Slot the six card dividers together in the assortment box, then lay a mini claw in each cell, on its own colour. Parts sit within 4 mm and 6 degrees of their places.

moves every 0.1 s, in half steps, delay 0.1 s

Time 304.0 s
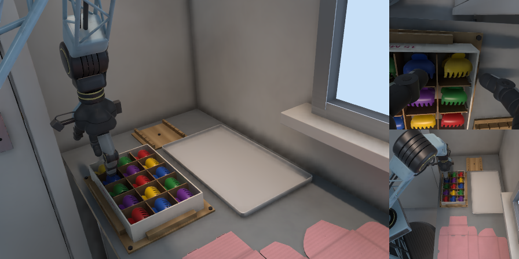C528 R433614438493599511448486584070t500452676i530623659m500545678r470624657e477467355

R482492531
R470496556
R464500567
R467502559e490528547
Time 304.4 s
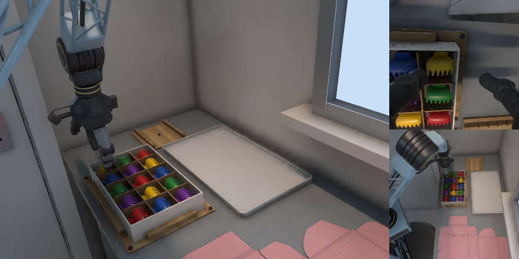C528 R429613446492599511448486584070t500452676i530623659m500545678r470624657e476469359

R480502537e497518529
R494506514e500508513
R502506499e499500503
R503504496e499500498
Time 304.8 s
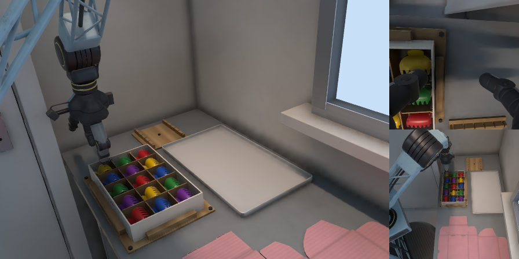C528 R425614452493599511448487584070t500452676i530623659m500545678r470624657e475473366

R501504497
R501506497
R500504496
R501504493
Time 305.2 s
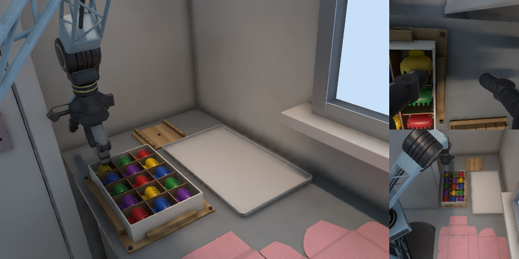C528 R425615452493599511448486584069t500452676i530623659m500545678r470624657e475473365

R500504491
R497504495
R496504497
R496502497
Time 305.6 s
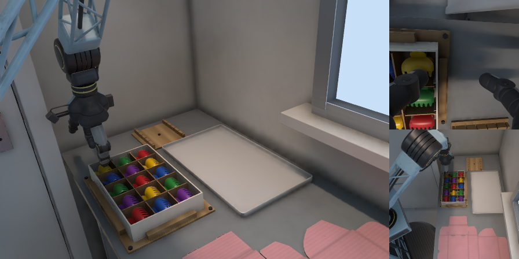C528 R425615451493599511448487584069t500453676i530623659m500545678r470624657e474473365

R497500495
R496500497
R496498497t500499501
hold
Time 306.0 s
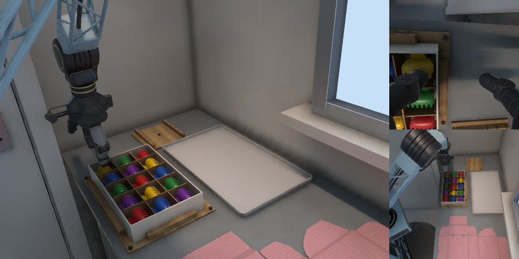C528 R425615450493599511448487584069t500452676i530623659m500545678r470624657e474472365

R499498498t500500501
hold
Rt500501500
hold
